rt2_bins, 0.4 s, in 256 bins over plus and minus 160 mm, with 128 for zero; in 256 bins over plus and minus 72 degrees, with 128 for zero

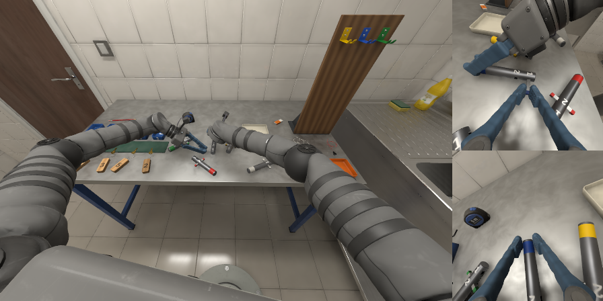R 742 200 27, 70 28 -65, 14 -95 -26, 23. L 611 233 21, 11 -76 -64, -99 -15 1, 6. Head 11 46. Camera 99 15 578, 68 13 -72, 19 -98 0

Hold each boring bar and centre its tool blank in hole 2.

0 128 128 128 128 128 128 229 128 144 128 128 128 128 255 128 128
